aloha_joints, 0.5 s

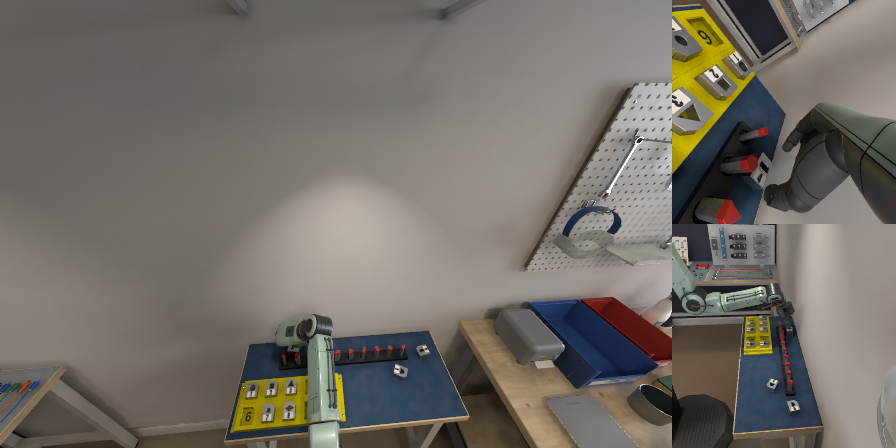R joints -1 14 87 35 -74 -90, 646 125 56, 40 -5 -92, 14 99 1, 37, tips 19 18 149, 19 94 150, 8 53 89, -13 48 79. Torso joints 788. Base. Head -5 31. Camera 120 -7 921, 85 -7 -52, -8 -100 0
[-0.025, 0.241, 1.520, 0.604, -1.298, -1.572, 0.32, 0.019, 0.018, 0.149, 0.019, 0.094, 0.150, 0.008, 0.053, 0.089, -0.013, 0.048, 0.079, 0.788, 0.000, 0.000, 0.000, -0.079, 0.549]

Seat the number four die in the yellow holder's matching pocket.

[-0.028, 0.237, 1.491, 0.605, -1.248, -1.598, 0.32, 0.019, 0.018, 0.149, 0.019, 0.094, 0.150, 0.008, 0.053, 0.089, -0.013, 0.049, 0.079, 0.788, 0.000, 0.000, 0.000, -0.079, 0.549]
